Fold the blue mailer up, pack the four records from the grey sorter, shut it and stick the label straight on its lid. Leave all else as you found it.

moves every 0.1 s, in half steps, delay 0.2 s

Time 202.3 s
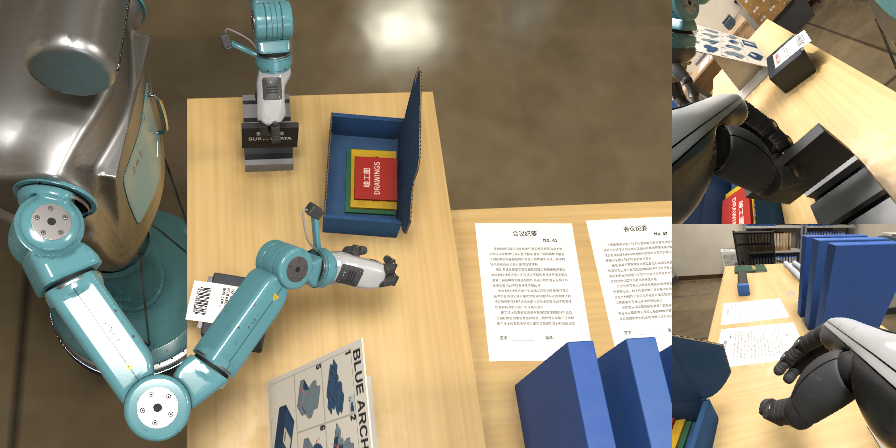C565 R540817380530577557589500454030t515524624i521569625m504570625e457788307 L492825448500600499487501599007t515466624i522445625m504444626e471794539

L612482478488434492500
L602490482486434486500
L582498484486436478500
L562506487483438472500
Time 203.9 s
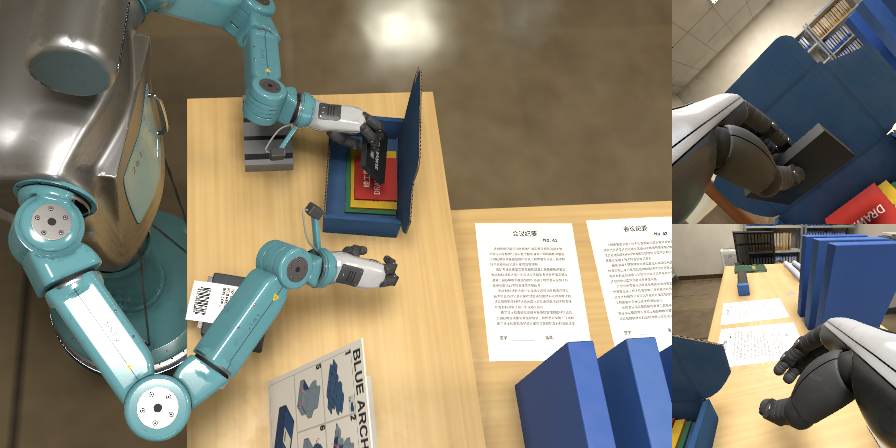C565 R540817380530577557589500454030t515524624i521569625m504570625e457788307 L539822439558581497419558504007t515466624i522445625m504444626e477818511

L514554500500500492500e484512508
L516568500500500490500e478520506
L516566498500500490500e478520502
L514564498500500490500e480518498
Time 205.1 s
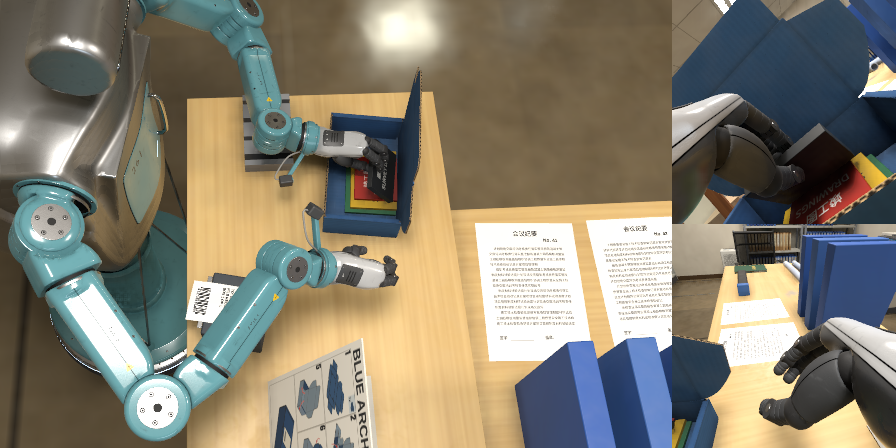C565 R540817380530577557589500454030t515524624i521569625m504570625e457788307 L544842438566575497425566504007t515466624i522445625m505444625e470823511

L512498498500500512500t500501500i500498500m500498500
L510500500500500518500t500501500i500498500m500497500
L506502500503500528500t500502500i500497500m500497500
L502506500503500540500t500508499i500490500m500491500
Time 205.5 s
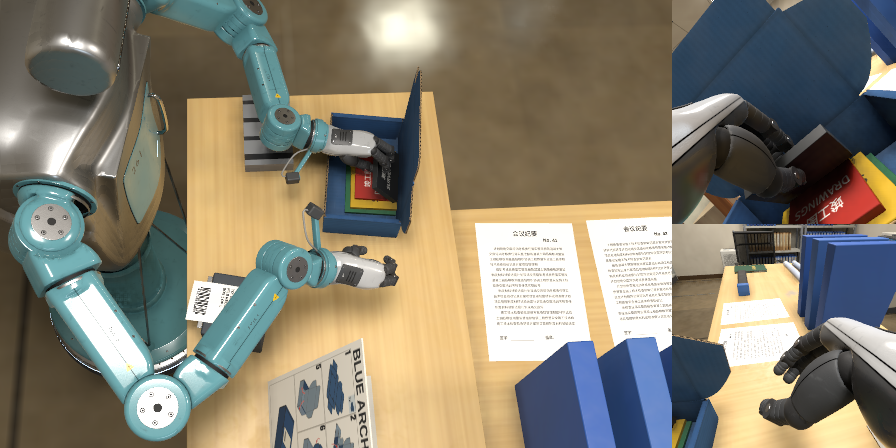C565 R540817380530577557589500454030t515524624i521569625m504570625e457788307 L547842438560580497420560504011t515469625i522443625m505442626e472822510

L498510500503500548500t500511499i500489500m500490500e532474487
L496514500503500552500t500510499e532472485
L494518500503500552500e530476481
L492522500503502550500e526480475
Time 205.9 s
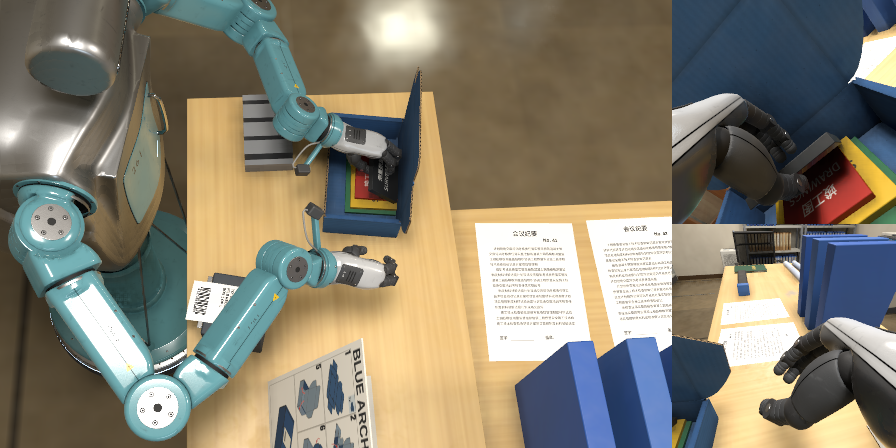C565 R540817380530577557589500454030t515524624i521569625m504570625e457788307 L546844438534594499406534504029t515478624i522433625m505433626e477818508

L490522500503500548500t500499500e522482476
L488514500503500540500i499502500m500502500
L486500500501500528500t501490499i499504499m500503499
L486478500500500512500t501485498i499509498m500504498
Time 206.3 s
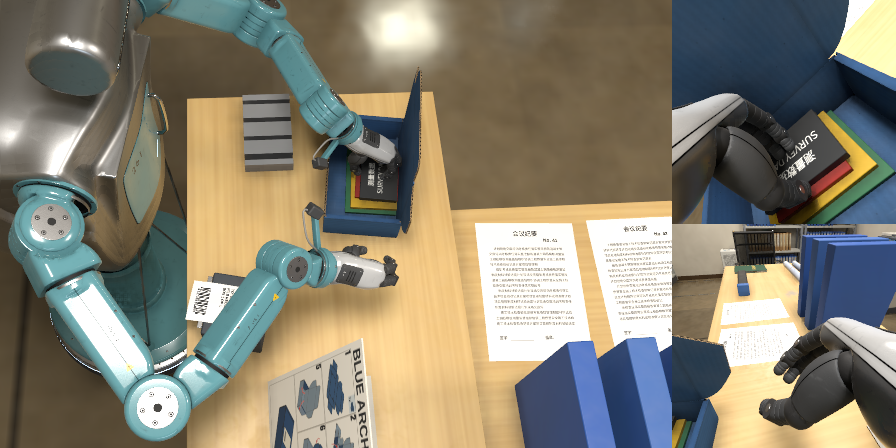C565 R540817380530577557589500454030t515524624i521569625m504570625e457788307 L543848439499600500400499505036t515481624i522431626m505431626e483814504

L492450500500500498500t501484497i500510497m500504498
L498428500500500492500t499502501i500496501m500497501
L500430502500500492500t499507502
L500456500
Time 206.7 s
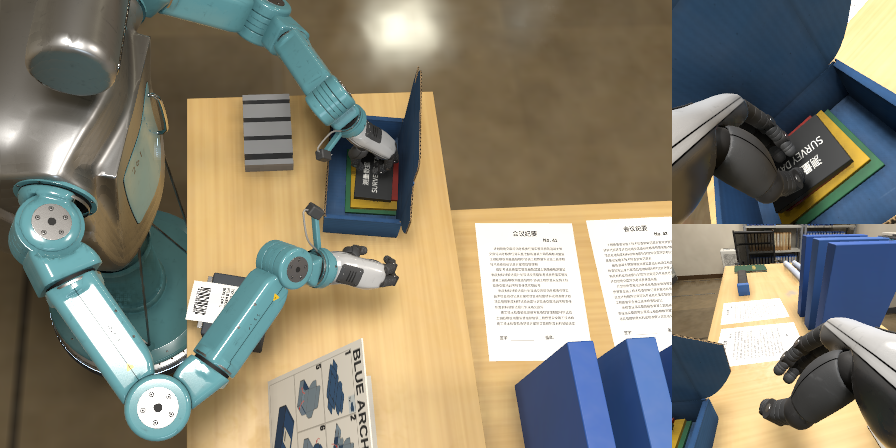C565 R540817380530577557589500454030t515524624i521569625m504570625e457788307 L540841439493600500400493505014t516467622i521440623m505435624e485811502

L500484500
hold
hold
hold
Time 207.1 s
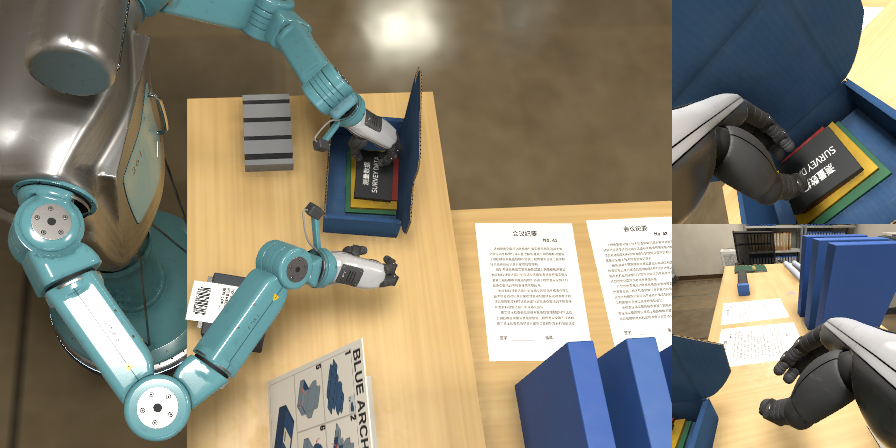C565 R540817380530577557589500454030t515524624i521569625m504570625e457788307 L541834439496600500400496505029t515475624i521431626m504430626e487808502

R510486508508510496500 L496472504500500484500t500498500i500502500m500502500
R518476516516516492500 L490440506499500468500
R514480514512512494500 L486412510497498456500e503482530
R506492504504506498500e506498504 L488400510497498452500
R502498500e502494500 L496392508497500454500
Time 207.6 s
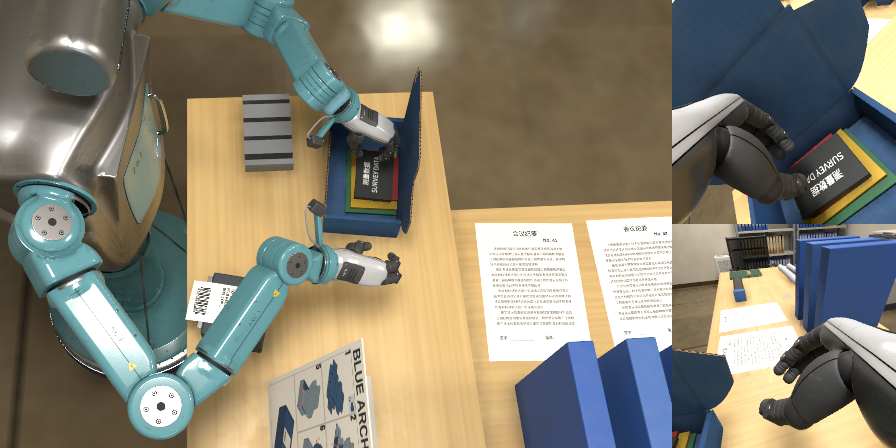C565 R542814381535572559586500449030t515524624i521569625m504570625e459789308 L540828439507600500400507505027t515474624i521432626m505432626e487807504

Re500496498 L506390506497500458500
L514390502499500462500
L524394500499500468500
L546408497500500476500
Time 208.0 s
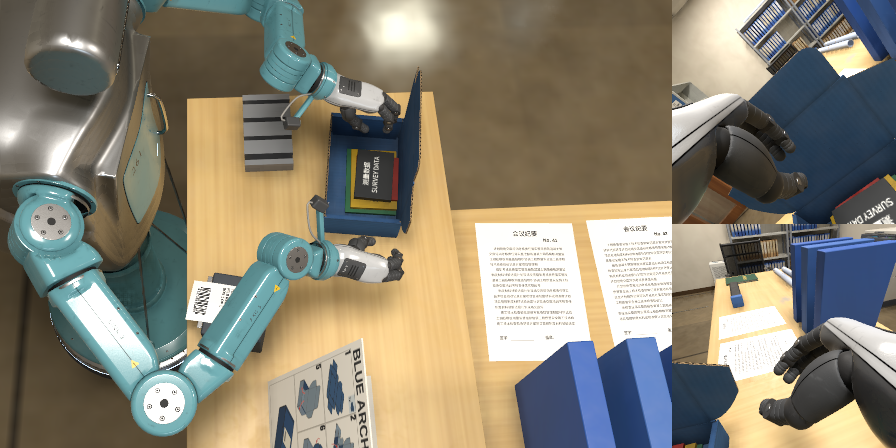C565 R543813382537571560584501446030t515524624i521569625m504570625e460789309 L540805441539592498408539504026t515473624i521433626m505432626e489801509

L566432497500500484500
L574466497500500500500
L568496497500500516500e514474482
L544522497501500534500e514476478
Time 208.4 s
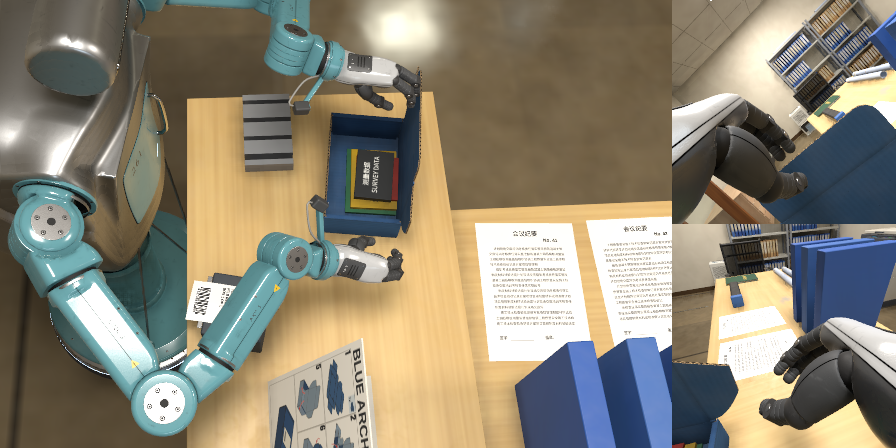C565 R543813382537571560584501446030t515524624i521569625m504570625e460789309 L550786441555583498417555504026t515473624i521433626m505432626e493794507

L522538498501500546500e511480474
L508544498501500548500
L504538500503500542500
L502524500503500526500
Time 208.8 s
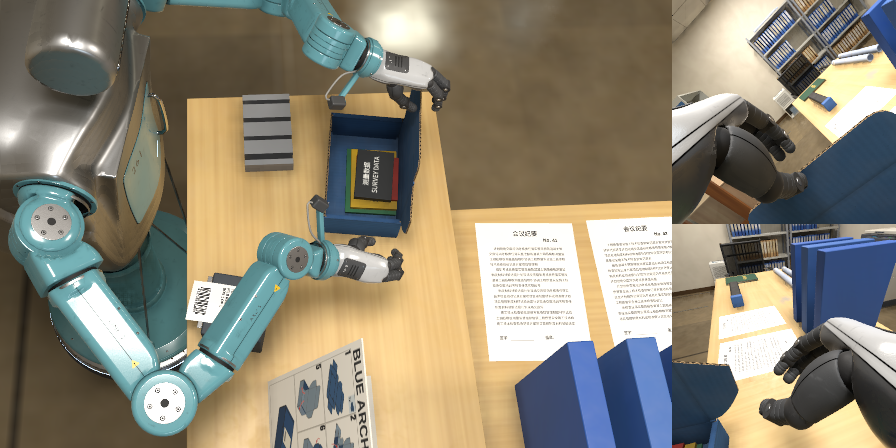C565 R543814382537571560584501446030t515524624i521569625m504570625e460789309 L559789440536593498407536504026t515473624i521433626m505432626e496789502

hold
hold
hold
hold
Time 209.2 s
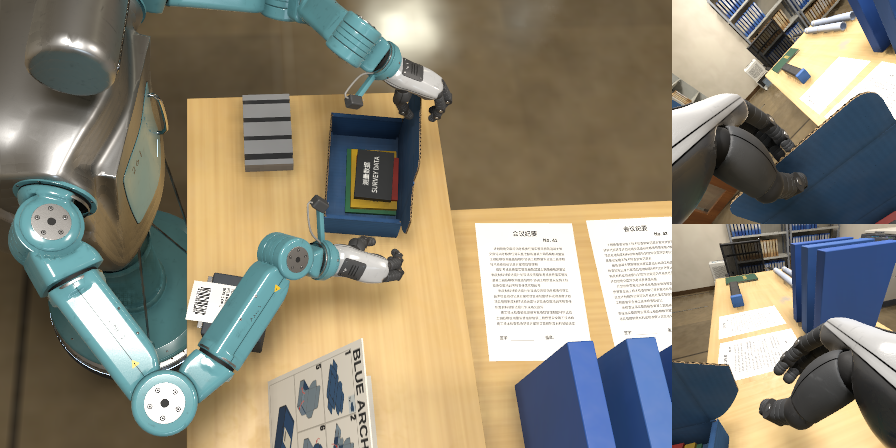C565 R543814382537571560584501446030t515524624i521569625m504570625e460789309 L559794440517599500402517504026t515473624i521433626m505432626e497787498

Lt500498500i500504500m500504500
Lt500495500i500506500m500506500
Li500506500m500506500
Lt500496500i500506500m500506500
Lt500496500i500506500m500506500
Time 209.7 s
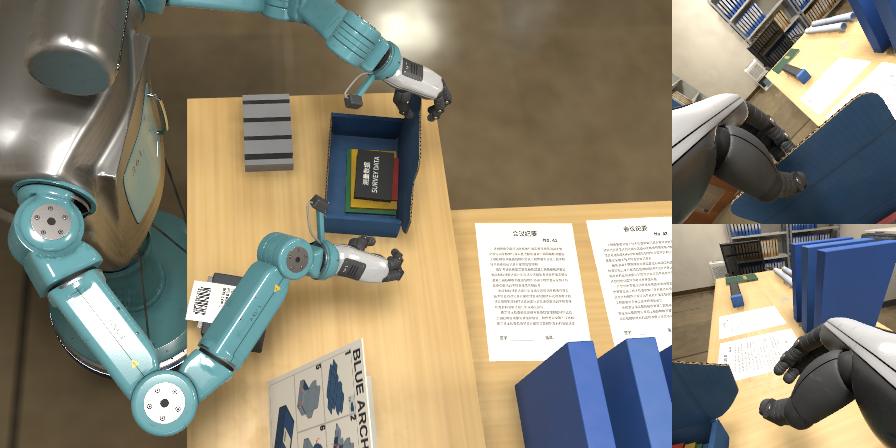C565 R543814382537571560584501446030t515524624i521569625m504570625e460789309 L559794440517599500402517504021t515472624i521436626m505435626e497787498

Lt500496500i500506500m500506500
Lt500496500i500507499m500506499
Lt500495500i500506499m500506499
Lt500495500m500505500
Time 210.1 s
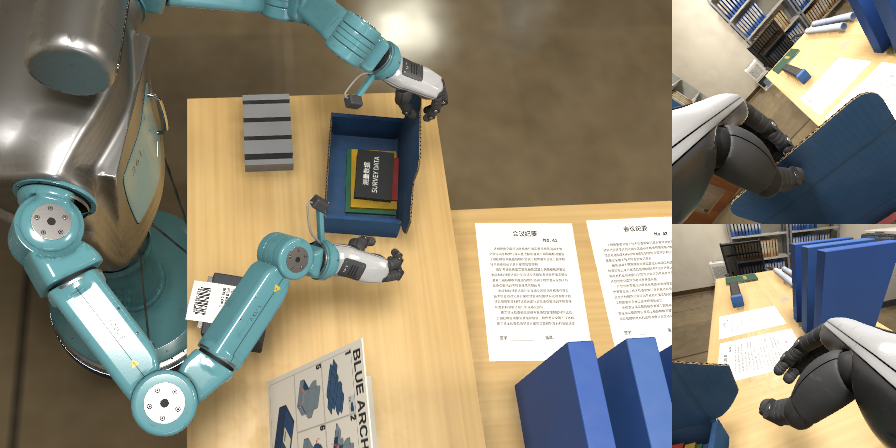C565 R543814382537571560584501446030t515524624i521569625m504570625e460789309 L559794440517599500402517504008t515466624i521443626m505443626e497787498

Lt500497500
Lt501493497i500504498m500501498
Lt501485494i499509496m500503497
Lt502479491i499513494m500505496
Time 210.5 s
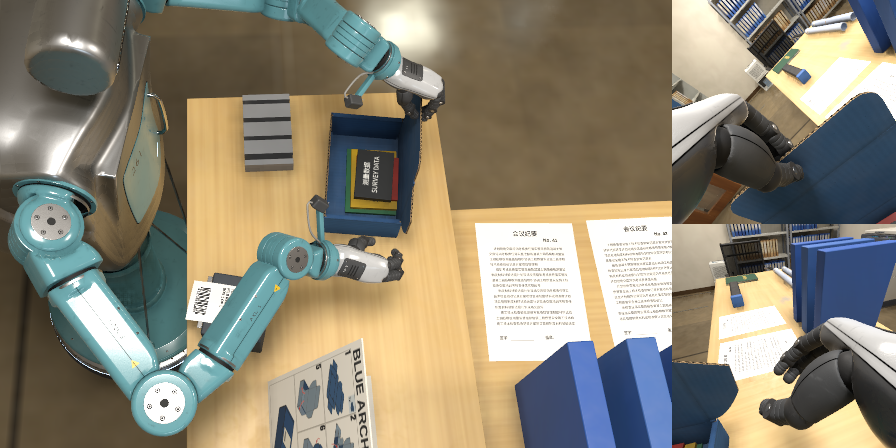C565 R543814382537571560584501446030t515524624i521569625m504570625e460789309 L559794440517599500402517504001t515464625i521448625m505448626e497787498

Lt502481492m500506497
hold
Lt502482493
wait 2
L480506502500500480500
L460514503497500460500
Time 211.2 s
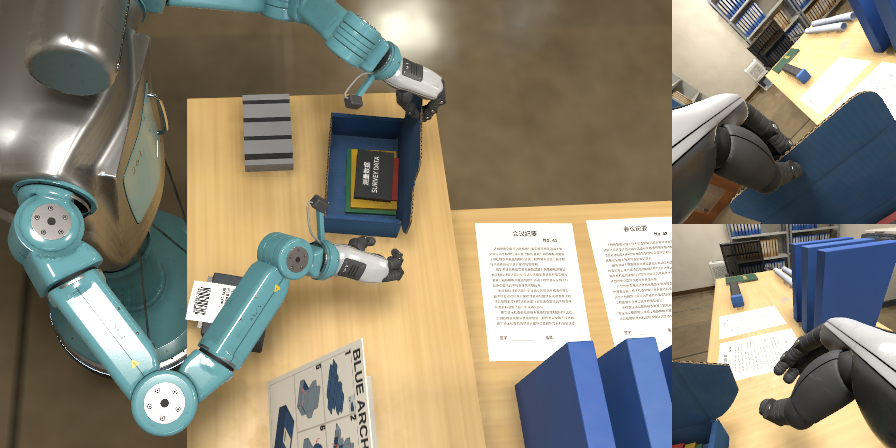C565 R543814382537571560584501446030t515524624i521569625m504570625e460789309 L559794440517599500402517504000t515461624i521449625m504448625e497787498

L448522505497500450500
L450532503497500448500
L460540503497500446500
L470548503499500446500e457556541
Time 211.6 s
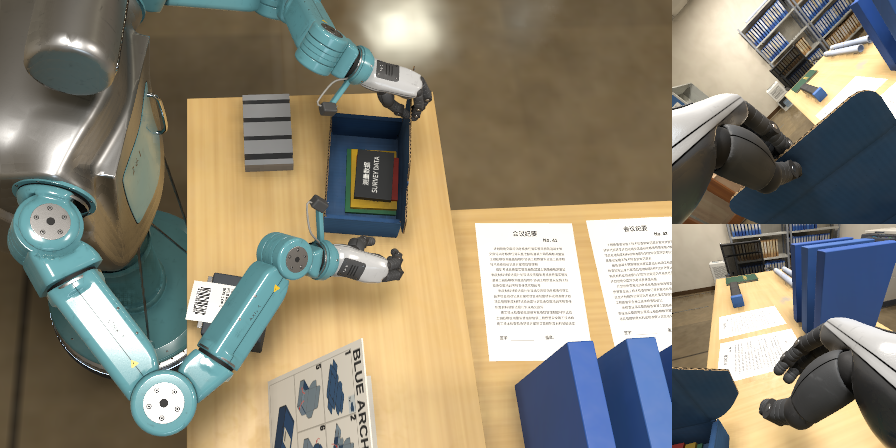C565 R543813382537571560584500446030t515524624i521569625m504570625e459789309 L553795440540592498409540504000t515461623i521449625m504448625e493795505

L480554502499500448500e457554535
L486560502499500448500e455556527
L492566502499498448500e454554519
L496566502499498448500e458548509
